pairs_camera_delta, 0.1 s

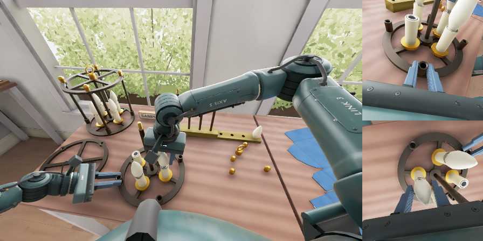R -59 130 444, -14 74 65, -99 -16 -4, 41. L -232 214 487, 80 16 57, 38 61 -70, 20. Base. Camera 513, 0 -75 -66

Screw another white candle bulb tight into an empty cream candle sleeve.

R: position x=-1 y=+1 z=+0 rotation rx=+0.0 ry=-19.2 rz=-16.7 | L: position x=+0 y=+0 z=+0 rotation rx=+0.0 ry=-0.1 rz=-0.1 grip=-5 | base forward=+0 left=+0 turn_left=+0.0
